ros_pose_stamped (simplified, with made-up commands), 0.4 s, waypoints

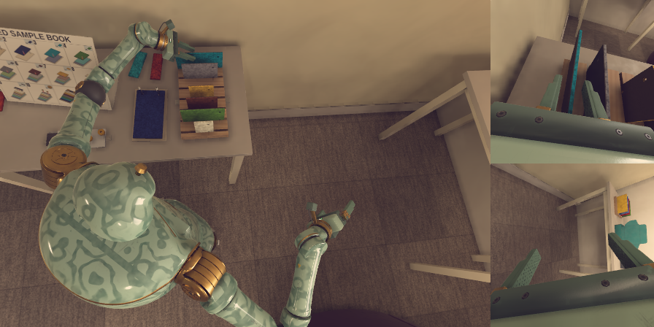R 478 -488 204, 82 -21 -53, 46 -30 84, 110. L 690 326 123, 55 -62 -56, -75 -67 1, 34. Base. Camera 166 -213 1102, 27 8 -96, 59 -80 10
right_pose: {position: {x: 0.4783, y: -0.4882, z: 0.2042}, orientation: {x: 0.734, y: 0.474, z: 0.331, w: 0.357}}
right_gripper: {position: 0.1100}
left_pose: {position: {x: 0.6896, y: 0.3258, z: 0.1233}, orientation: {x: 0.806, y: -0.359, z: 0.429, w: 0.195}}
left_gripper: {position: 0.0336}
base: {forward: 0.0000, left: 0.0000, turn_left: 0.000}

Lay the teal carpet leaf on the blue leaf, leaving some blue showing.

right_pose: {position: {x: 0.4782, y: -0.4883, z: 0.2042}, orientation: {x: 0.734, y: 0.474, z: 0.331, w: 0.357}}
left_pose: {position: {x: 0.6912, y: 0.3233, z: 0.1197}, orientation: {x: 0.806, y: -0.359, z: 0.429, w: 0.194}}
base: {forward: -0.0002, left: 0.0001, turn_left: 0.000}
